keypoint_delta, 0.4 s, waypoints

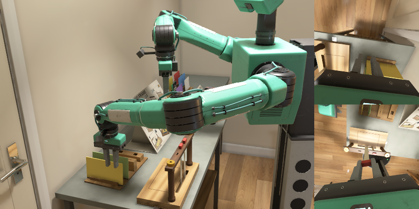R 21 376 1156, 1 100 0, 2 0 100, 25. L -191 624 1055, 0 100 0, -93 0 36, 24. Base. Camera 802, -1 35 94, 100 3 0

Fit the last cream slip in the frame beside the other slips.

R542523470493501526504501474 L500500500500499500500499500 B500500500
